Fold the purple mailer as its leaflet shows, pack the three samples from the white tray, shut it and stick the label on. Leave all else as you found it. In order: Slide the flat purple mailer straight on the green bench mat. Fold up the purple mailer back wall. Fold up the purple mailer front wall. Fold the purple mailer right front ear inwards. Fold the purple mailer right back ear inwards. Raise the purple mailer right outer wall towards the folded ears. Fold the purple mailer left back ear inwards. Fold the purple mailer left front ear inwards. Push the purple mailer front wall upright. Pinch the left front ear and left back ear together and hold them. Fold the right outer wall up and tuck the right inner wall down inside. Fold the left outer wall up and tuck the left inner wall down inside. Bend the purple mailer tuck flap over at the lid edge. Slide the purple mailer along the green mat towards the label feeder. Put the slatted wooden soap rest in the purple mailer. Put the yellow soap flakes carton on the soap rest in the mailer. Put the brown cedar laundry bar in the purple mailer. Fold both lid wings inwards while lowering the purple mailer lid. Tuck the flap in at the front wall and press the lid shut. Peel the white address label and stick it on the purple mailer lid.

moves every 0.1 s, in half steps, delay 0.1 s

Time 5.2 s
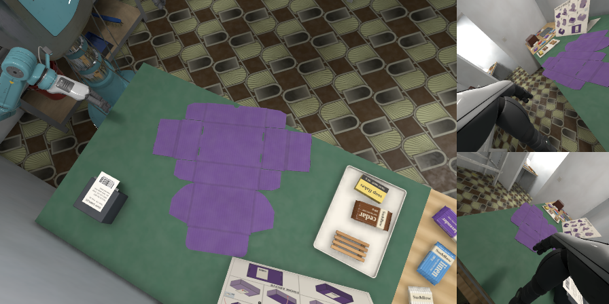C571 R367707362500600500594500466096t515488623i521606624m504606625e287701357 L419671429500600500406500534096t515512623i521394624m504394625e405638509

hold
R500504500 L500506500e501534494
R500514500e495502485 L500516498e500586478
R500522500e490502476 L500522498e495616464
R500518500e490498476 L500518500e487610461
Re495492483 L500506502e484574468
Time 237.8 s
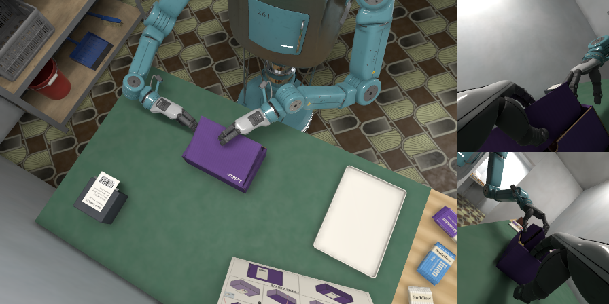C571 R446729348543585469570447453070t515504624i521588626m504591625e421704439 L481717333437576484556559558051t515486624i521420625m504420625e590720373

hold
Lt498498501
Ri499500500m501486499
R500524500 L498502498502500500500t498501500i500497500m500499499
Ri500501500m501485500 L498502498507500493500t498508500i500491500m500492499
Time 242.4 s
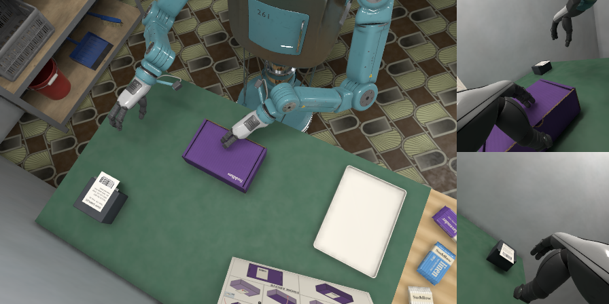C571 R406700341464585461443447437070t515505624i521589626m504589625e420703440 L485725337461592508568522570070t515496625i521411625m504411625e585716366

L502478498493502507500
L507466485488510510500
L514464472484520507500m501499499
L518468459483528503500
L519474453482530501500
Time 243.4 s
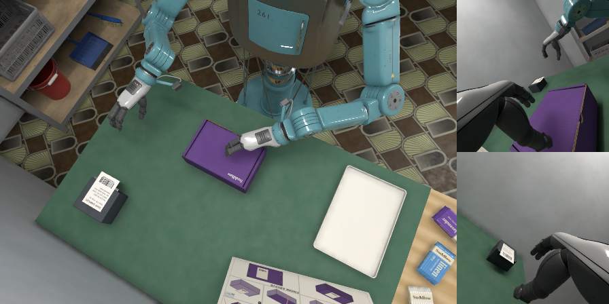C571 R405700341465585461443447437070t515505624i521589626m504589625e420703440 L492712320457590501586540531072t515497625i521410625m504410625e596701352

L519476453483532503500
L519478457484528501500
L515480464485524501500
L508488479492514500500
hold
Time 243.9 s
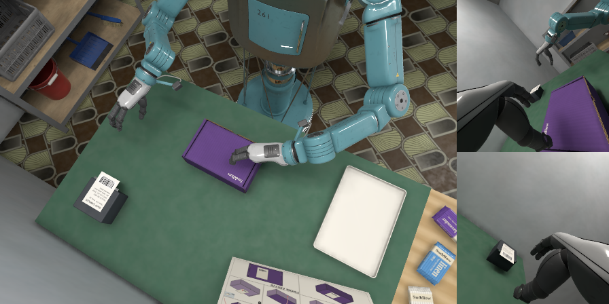C571 R406700341465585461443447437070t515505624i521589626m504589625e420703440 L496706308456590499590544503072t515497625i521410625m504410625e595693346

hold
L500500500500500500500
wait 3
R500508500e515522495 L500498502e503498494
R500518498e535550486 Le504506491
R500528498e546568482 Le502514488
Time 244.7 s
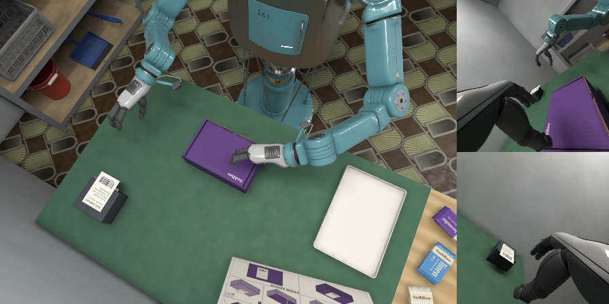C571 R405700341465585461443447437070t515505624i521589626m504589625e421704439 L496706308456590499590544502072t515497625i521410625m504410625e595693346

R498530500e547570480 L500500498e501520486
R500528502e547566480 Le501520486
R500522502e545554480 L500500500e500516490
R500512500e545540480 L500500500e499510494
Re536522484
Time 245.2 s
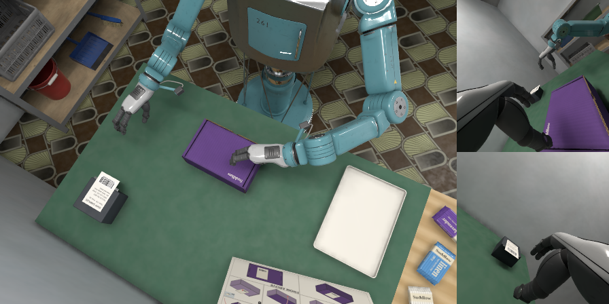C571 R405708341465585461443447437070t515505624i521589626m504589625e433722435 L496706308456590499590544502072t515497625i521410625m504410625e596697342

hold
hold
hold
hold
R488502488497510504500t500505500i500496500m500495500 L489506486500510502500t500496500i500505500m500505500
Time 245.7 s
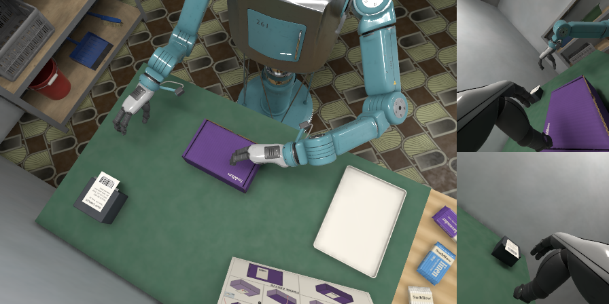C571 R405708340465585461443447437070t515505624i521589626m504589625e437724433 L496706308456590499590544502072t515497625i521410625m504410625e596698342

R473502472495520507500t500511500i500491500m500489500 L475512471499520504500t500490500i500511500m500511500
R464506456490524510500t500512500i500489500m500488500 L468512463501524504500t500489500i500512500m500512500
R461510450487522516500t500511500i500489500m500488500 L472512466501522504500t500489500i500512500m500512500
R464514452484510519500t500510500i500489500m500495500 L483506480500514502500t500490500i500512500m500512500
R470518457481496523500t500502500i500494500m500495500 Lt500490500i500512500m500512500
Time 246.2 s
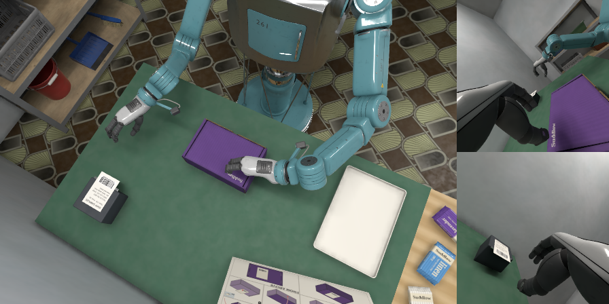C571 R397709331451578461439437451043t516518624i521577626m504575626e441723426 L490709301454588507587547487045t515484625i521424625m504424625e583695340

R476522465481484525500t500502500i500496500m500496500 Lt500490500i500512500m500512500
R481522470481478523500i500497500m500499500 Lt500490500i500511500m500511500
R483522472484476521500t500510498i500492498m500497499 Lt500489500i500506500m500505500
R481522474484476521500t500501500i500499500m500499500 Lt500497500i500502500m500501500
R481524472484478521500t500506499i500497499m500496499 Lt501491497i500507497m500504498
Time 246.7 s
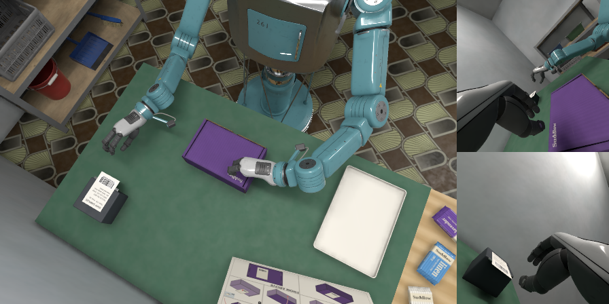C571 R391714322444559442462419455029t516525624i521567625m504571625e439724430 L490709301454589507587547486014t515469625i521440626m504440625e581695339

R481530470484480519500t499498501i500504501m500500501e524504482 Lt500497500i500502500m500502500
R484538468491484513500m500501500e526500470 Lt500494498i500503499m500501499
R486546467497492506500e506488469 Lt501487496i500507498m500503499
R488542469t500499500 Lt499500501i500499501m500500501
R488536475500498502500 Lt500497500i500502500m500501500
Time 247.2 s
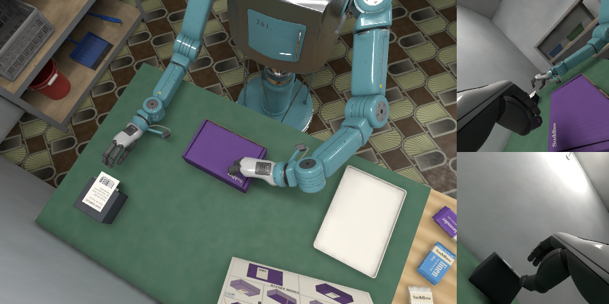C571 R386724313446547430477412458032t515524625i521570626m504570625e442724426 L490709301454589507587546486000t516459622i521447624m504443624e581695339

R491522484 Lt499507502i500496501m500499501
R495508495 Lt500504501
hold
hold
hold
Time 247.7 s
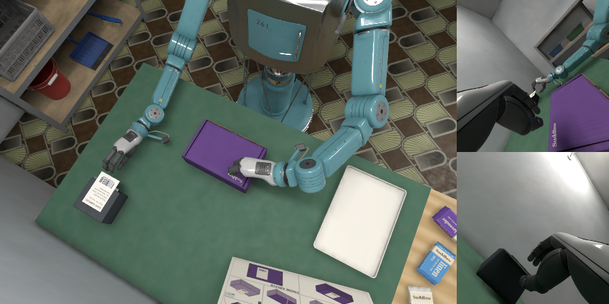C571 R385727310446547430478412458032t515523624i521570626m504571625e438720423 L490709301454589507587547486007t515465624i521442625m504442625e581695339

hold
R496500489t500505500i500494500m500496500
R492500480m500495500
R487498473t500505500i500493500m500495500
R487500473t500505500i500493500m500495500
R487498473t500504500i500494500m500495500
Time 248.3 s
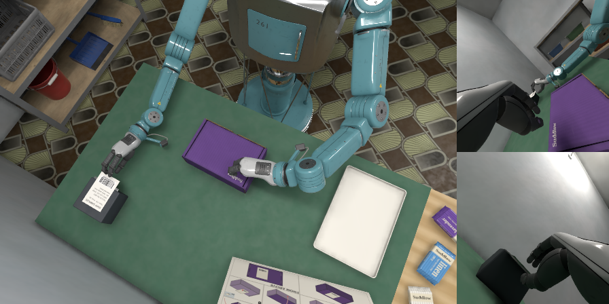C571 R383727307446547430478412458022t515528624i521565626m504566625e436716419 L490709301454589507587546486007t515465624i521442625m504442625e581695339

R488498477t500504500i500493499m500495500
R492498486t500504500i500493499m500495500
Rt500504500i500494500m500495500
Rt500505500i500496500m500495500
Rt500505500i500496500m500495500
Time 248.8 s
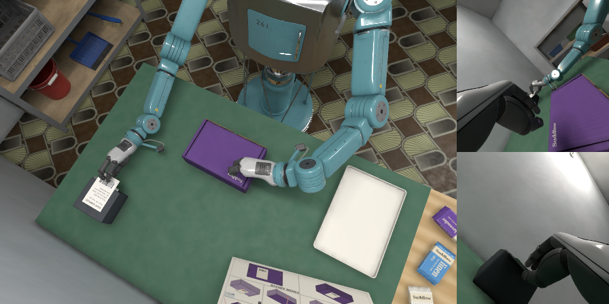C571 R381727302446547430478412458007t515534624i521554625m504559625e435710413 L490709301454589507587547486007t515465624i521442625m504442625e581695339

Rt500505500m500495500
Rt500500499i500499500m500495500
Rt501513495i499490496m500497498
Rt503525488i498482491m500494495
Rt505535482i498476487m501492494
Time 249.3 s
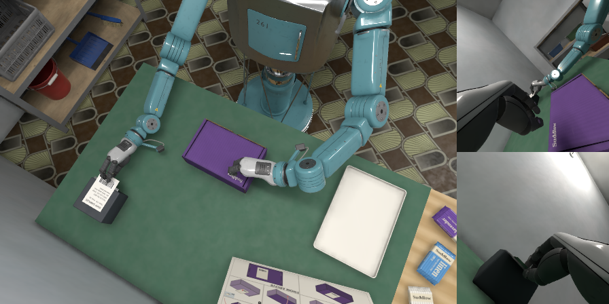C571 R381727302446547430478412458000t515537624i521552626m504552625e435710413 L490709301454589507587547486007t515465624i521442625m504442625e581695339

Rt504532483
Rt504531484
Ri497476487m500492496
R502506500t504529485
hold
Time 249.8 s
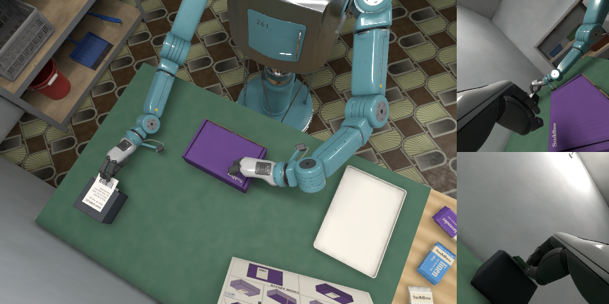C571 R381726302446546430478412459000t516541623i521552625m505552624e434709413 L490709301454589507587547486007t515465624i521442625m504442625e581695339

R502504500
R505492505
R508476510
R511462514
R510458520
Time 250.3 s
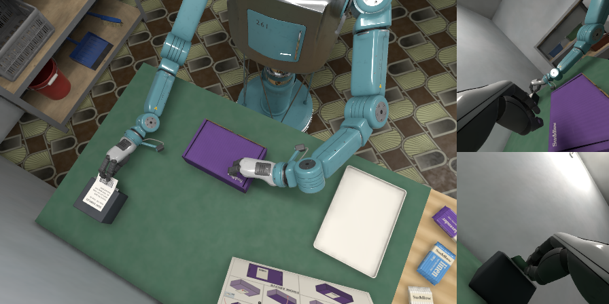C571 R381724303446547430478412458000t515542623i521551625m505552624e435712415 L490709301454589507587546486007t515465624i521442625m504442625e581695339

R512460525
R514460533e523534531
R517458538e489522545
R526452546500500502500e462514562
R540444557e456510571
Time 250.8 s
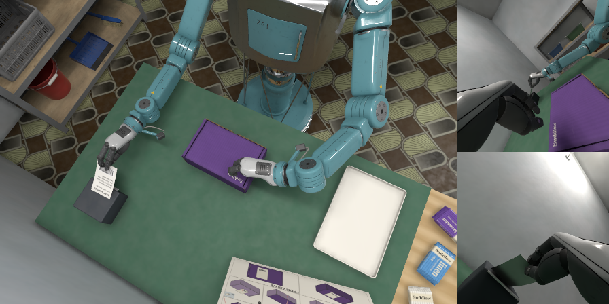C571 R385713310446547430478412458000t515542623i521551625m505552624e439720422 L490708301454588507587547486007t515465624i521442625m504442625e581695339

R562448557498500500500e471512564
R583460547496500501500
R596476533
R604490520495500503500
R608498513493500503500e560534504
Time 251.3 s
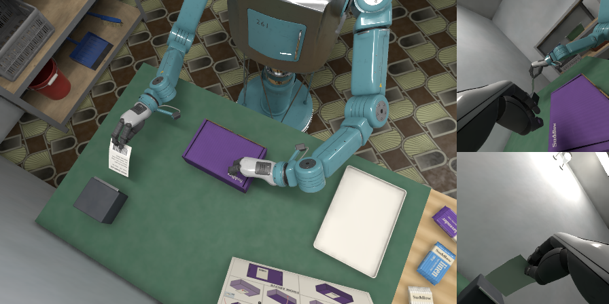C571 R403702323446545429479411460000t515542623i521551625m505552624e436725436 L490709301454589507587547486007t515465624i521442625m504442625e581695339

R608502511493502503500e561528502
R606500510493502503500e549520501
R606500510493500503500e533512500
R606502510495500503500e519506496
R608502511495500503500e509498487
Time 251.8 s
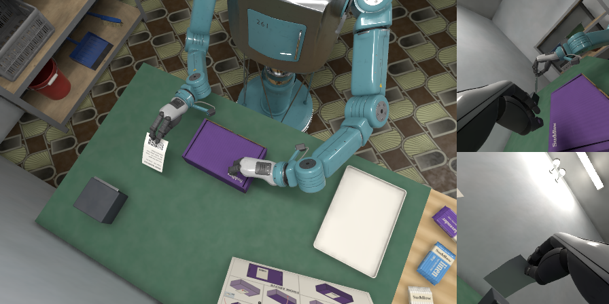C571 R431701326444539427481408465000t515542623i521551625m505552624e449732437 L490709301454589507587547486007t515465624i521442625m504442625e581695339

R608500511493500503500e502492478
R606502510493500503500t505527486i497476486m500490495e517496475
R606504510495502503500e543506478
R608502511495502503500
R594510508493500505500
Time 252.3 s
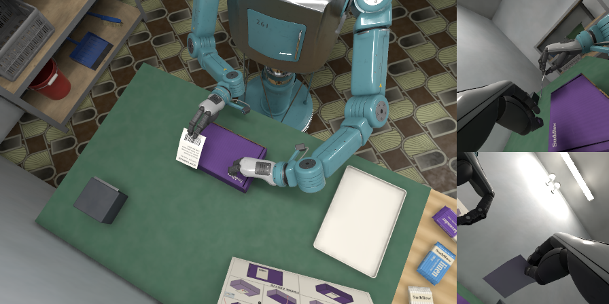C571 R460701329443534425483406470000t515542623i521551625m505552624e455732432 L490709301454589507587546486007t515465624i521442625m504442625e581695339

R572524506491500504500
R544540504491500504500
R520548502493498505500
R506548501
R501540504502500500500
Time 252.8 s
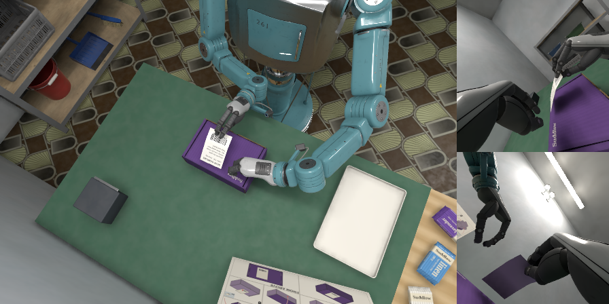C571 R476708331441526423487403477000t515542623i521550625m505552624e464733432 L490709301454589507587547486007t515465624i521442625m504442625e581695339

R504532509505500497500
R504530509505500497500
R503522507505500497500
hold
hold
